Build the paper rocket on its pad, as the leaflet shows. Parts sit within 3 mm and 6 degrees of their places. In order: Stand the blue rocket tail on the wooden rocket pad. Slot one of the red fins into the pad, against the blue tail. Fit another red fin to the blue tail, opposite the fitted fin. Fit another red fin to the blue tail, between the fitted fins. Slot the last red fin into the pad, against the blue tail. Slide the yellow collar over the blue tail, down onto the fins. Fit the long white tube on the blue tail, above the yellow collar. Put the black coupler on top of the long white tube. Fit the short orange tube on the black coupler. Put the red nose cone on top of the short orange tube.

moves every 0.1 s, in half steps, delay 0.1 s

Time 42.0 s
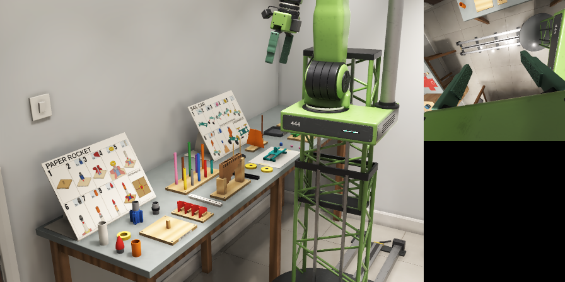C519 R549566630478597495549516586104e607422701

hold
B497500498
B490500494
B480500487
B470500481
B461499475
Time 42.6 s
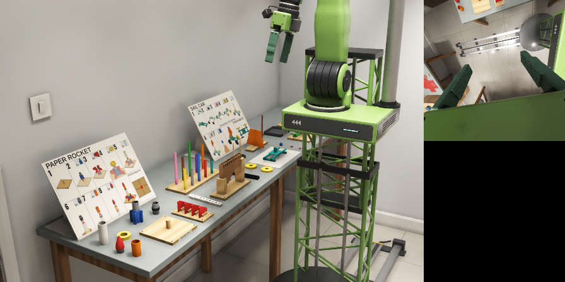C519 R550566639478597495552516584104e611422708

B453498470
B446497466
B441496463
B437494460
B436491459
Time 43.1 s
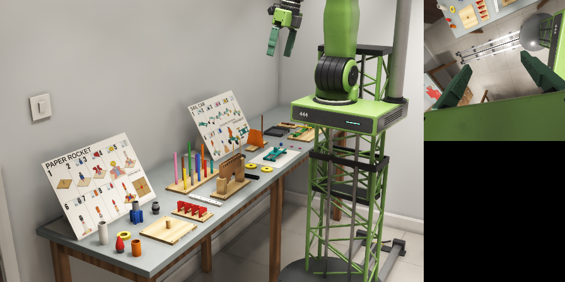C519 R557566673477597498562516576104e626422734

B436489459
B437488460
B440486461
B445485464
B452486468
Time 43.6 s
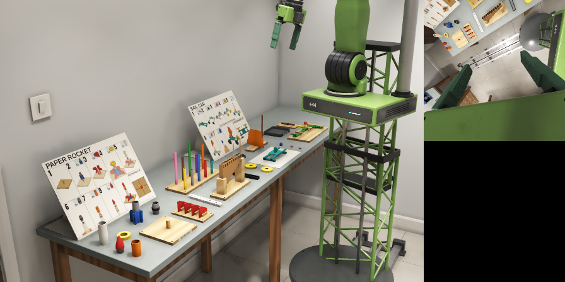C519 R566566714477597502573516566104e643422764

B459487472
B467488477
B476491483
B485495490
hold
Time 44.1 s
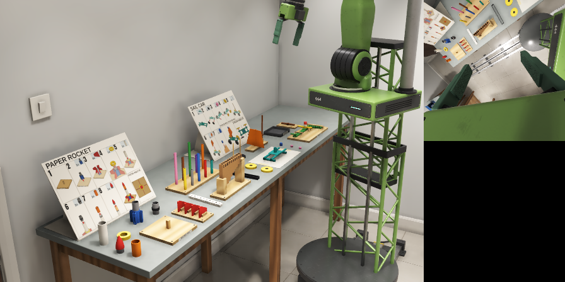C519 R572566735477597503578516560104e652422779

hold
hold
hold
hold
hold
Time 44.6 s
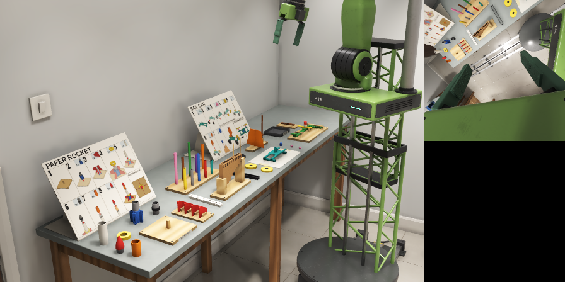C519 R571566735477597504578516560104e652422779

hold
hold
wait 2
R495502495498506498500
R487504486495516497496
R477508474491530494500
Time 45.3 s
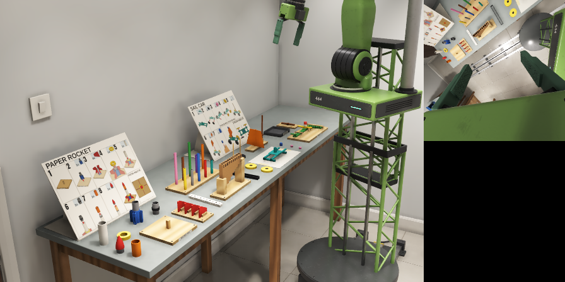C519 R571566735478598503580516557104e650422777

R466514462486544491495
R454518452483556487500
R445522446482562483496
R439524441480566483500
R439524441483566485496
